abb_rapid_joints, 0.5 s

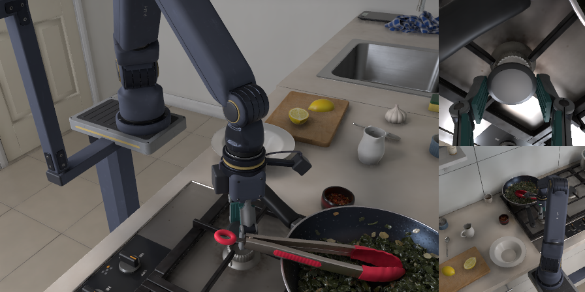R joints 42 32 18 103 -13 47 -60, 483 -199 63, 0 0 -100, 68 -74 0, 53. Camera 702 -638 526, -43 73 -52, 86 50 -1
MoveAbsJ [41.5,32.0,17.8,102.9,-13.0,47.2,-60.0], vmax, fine, tool0;
g_MoveTo 52.6;

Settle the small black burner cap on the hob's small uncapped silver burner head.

MoveAbsJ [41.5,32.6,17.5,103.0,-13.2,46.4,-60.0], vmax, fine, tool0;
g_MoveTo 43.8;
